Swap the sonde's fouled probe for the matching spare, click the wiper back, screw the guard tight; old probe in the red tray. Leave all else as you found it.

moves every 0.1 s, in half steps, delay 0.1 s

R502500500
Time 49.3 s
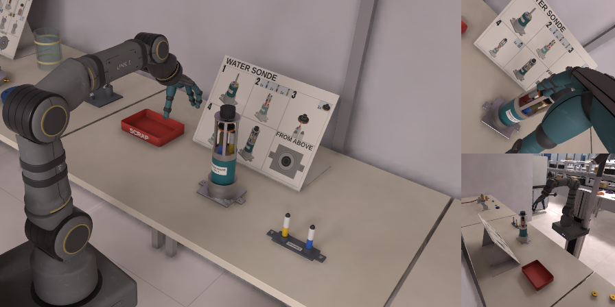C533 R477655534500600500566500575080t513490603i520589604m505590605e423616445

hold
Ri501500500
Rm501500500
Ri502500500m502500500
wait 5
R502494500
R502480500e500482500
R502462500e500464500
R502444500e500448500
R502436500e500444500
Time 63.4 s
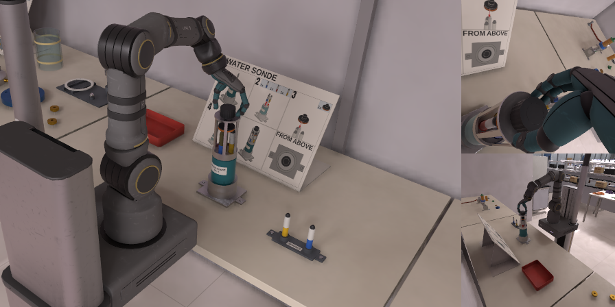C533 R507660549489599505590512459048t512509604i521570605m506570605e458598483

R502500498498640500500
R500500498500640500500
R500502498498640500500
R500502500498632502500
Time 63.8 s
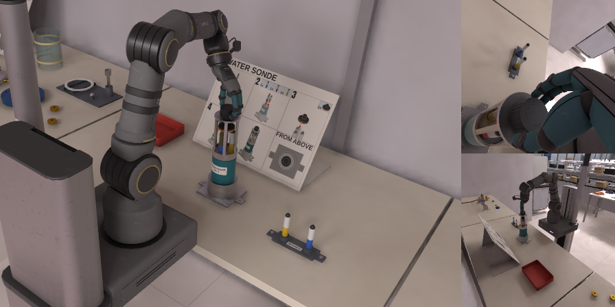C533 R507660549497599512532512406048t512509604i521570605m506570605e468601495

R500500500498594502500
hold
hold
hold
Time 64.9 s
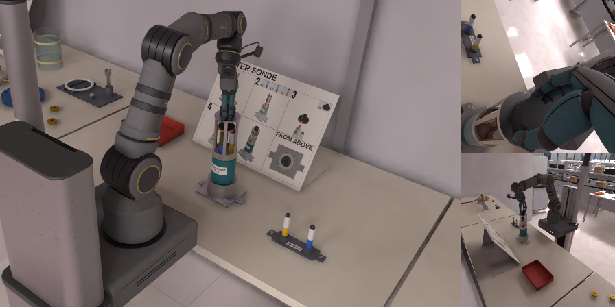C533 R507660549501599511492511401036t512515605i520563605m506563606e473604500

Rt503533488i499484496m499485494
Rt505541481i498478494m499479492
R502500498500476500500t503537485i498481495m500482494
R502500498500434500500t502531489i498483496m500483495
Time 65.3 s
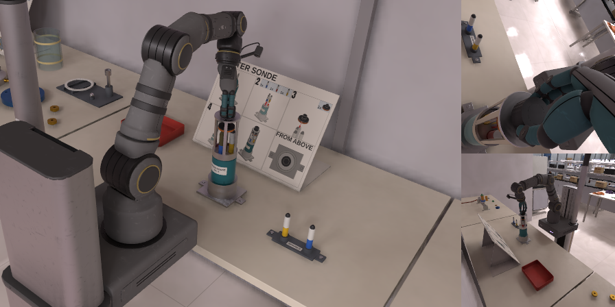C533 R507660549501599511492511401032t514518604i520562605m505563604e472604500

R502500498502394500500t502531488
R502500498502372500500t503535485i498481495m500482494
R502500500500362500500t501530489i499485496m500485495
R502500500500360500500t501532488i499484496
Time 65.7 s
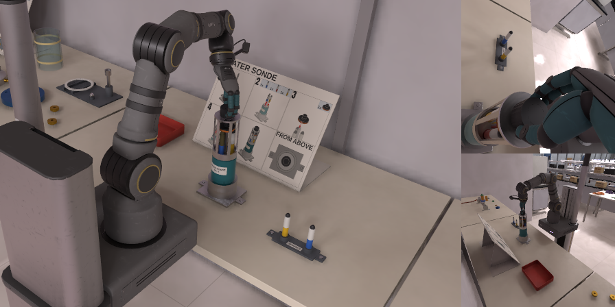C533 R507660549494599511547512413032t513517604i520562605m505562605e466600492

R502500500500360500500t502533487m500484495
R502500500500362500500t502534487i498483496
R502500500500362500500t502533488i498484496
R500500500500360500500t502532488m499484495
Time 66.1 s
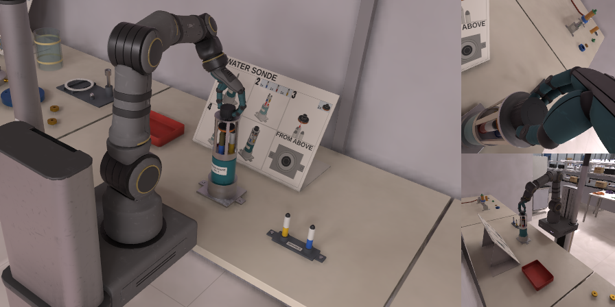C533 R507660549488599503596512473032t513517604i521562605m506562605e456597479

R500500500502360500500t501530489i498485496m499485495
R500500500502360500500t501529490i497486497
R500500500502362500500t501528490m499486495
R500500500502362500500
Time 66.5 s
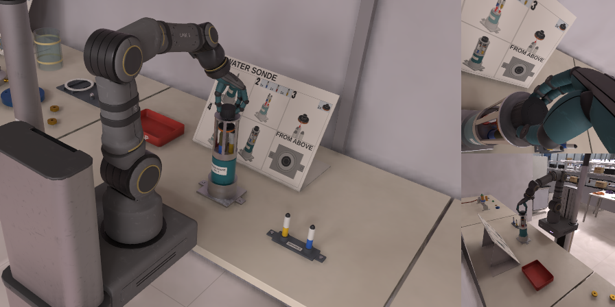C533 R506660549490599493585512551032t513517604i520562605m506563605e451598469

R500502500502362500500t502530489i498484496m500484495
R502502498502362500500t502534487i498481495m500482494
R502502498500360502500t503535485i498480494m500481493
R502500500500360502500
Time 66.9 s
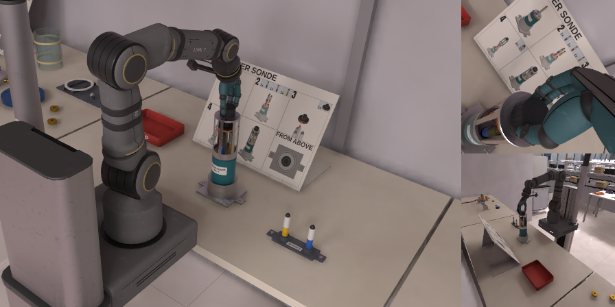C533 R506660549498599488524512596032t513518604i520562605m505563605e457598469

R502500500500360502500
R502500498502360502500t502535486i498481495
R500500498502360502500
R502500498500360500500t502533487i499483495m499483494
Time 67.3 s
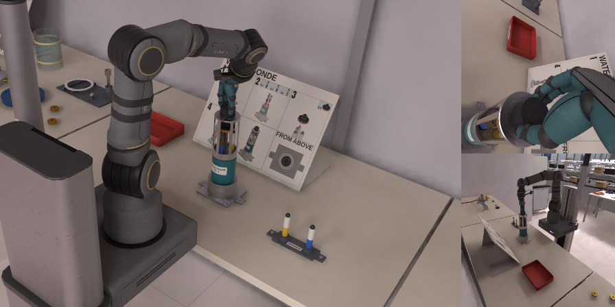C533 R506660549506599489456512589032t513518604i520562605m506563605e462598479

R502500500500360500500t502531489i499484496m499484495
R502500500498360500500t502529490i498485496m499485495
R502500500498362502500t502527491i498486497
R502500498498362502500i498487497m500486496e518530567
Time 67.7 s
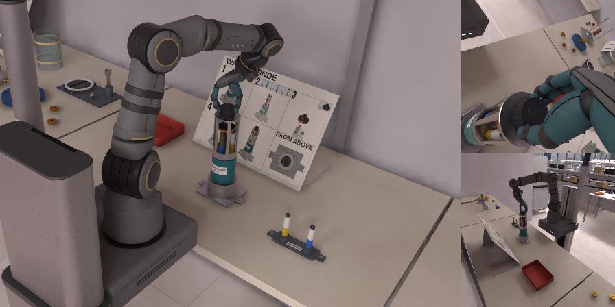C533 R507660549512599498403512520032t512518604i520562605m505563605e469602498

R502500500498386502500t502526492
R500500500498428500500t502527491
R500500500500466500500
Rt503531489i498484496m499484495
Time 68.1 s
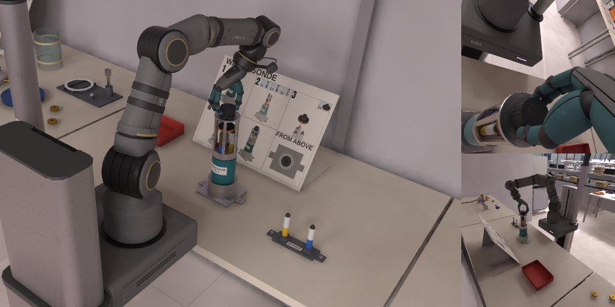C533 R507660549511599504408511462032t512517604i520562605m506563605e470605504

Rt504534487i498483495m499483494
hold
Rt502527491i499487497m500487496
Rt500509498i499496499m500496499
Rt500499500i500501500m500501500
Rt500499500i500502500
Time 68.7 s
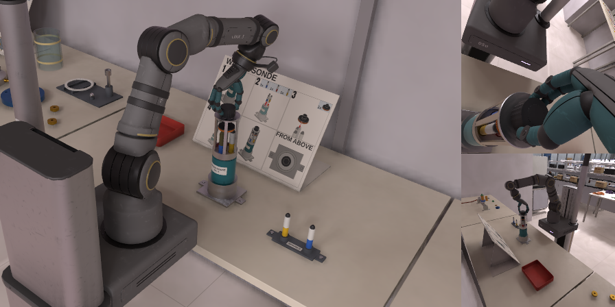C533 R507660549510599505409511460034t512515604i520562605m505563605e470605504

R502500500500506500500t500499500i500502500m500502500
R502500500500544500500t500499500i500502500m500502500
R502500500500588500500t500494500i500505500m500506500
R500498500500622500500t500493500i500507500m500507500
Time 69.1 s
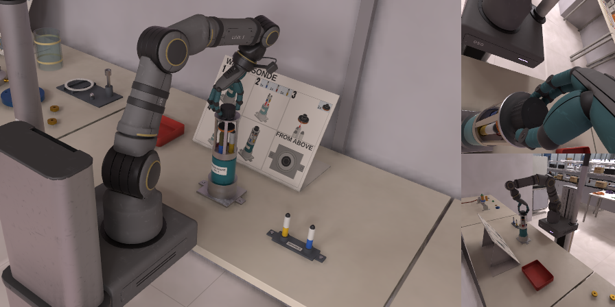C533 R507660549511599503403512479040t512513604i520565605m505566605e470604503

R502498500500634500500t501495500i500505500m500505500
R500498502500638500500t501499500i500502500m500501500
R502498502500638502500m500499500
R502498502502640502500
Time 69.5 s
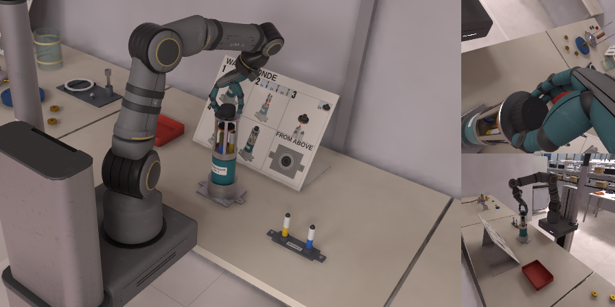C533 R507660549511599494412513545049t513509604i520570605m505571605e467601495

R502498500502638502500
R502500500502638500500
R502500500500638500500
R502498502500638500500
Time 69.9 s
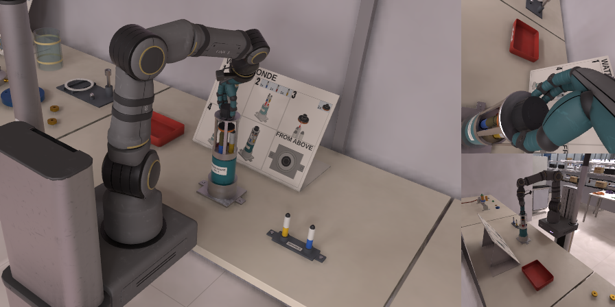C533 R507660549503599488471512595048t513509604i520570605m505570605e462598478

R502498502502638498500
R504496502502638498500
R504498502502638498500
R504498502500640498500
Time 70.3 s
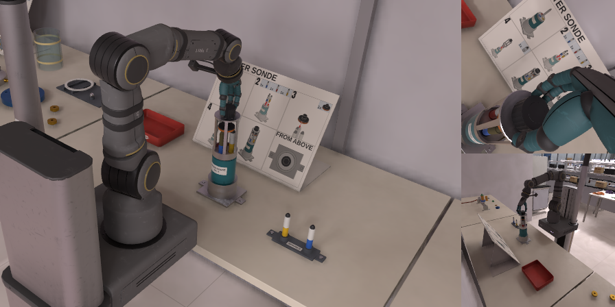C533 R506660549493599490556512582048t513509604i520570605m505570605e453598467

R504500502500640498500
R504500500500640498500
R504500498500640498500
R504498498500640498500
